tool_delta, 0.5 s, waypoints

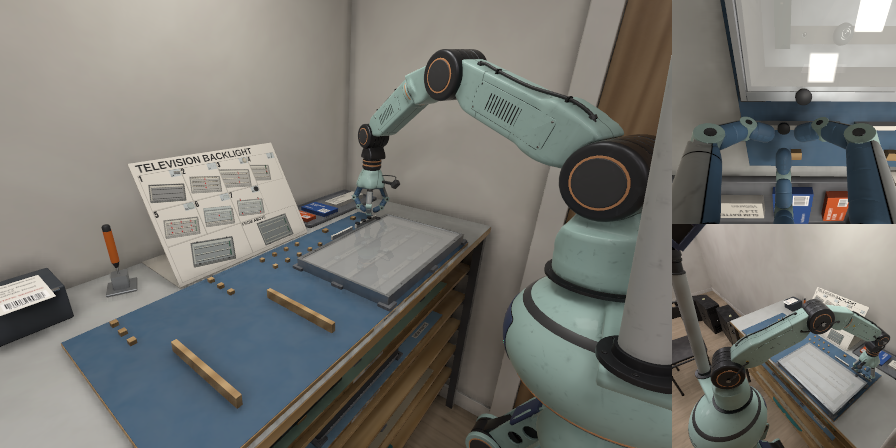R 117 398 1091, 0 100 1, -93 0 -36, 25, tips 0 -20 133, 18 11 133, -18 10 132. Base. Camera 440, 1 37 93, 100 -1 0

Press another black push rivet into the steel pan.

R500499518499501500501t500500500i500500500m500500500 B500500500
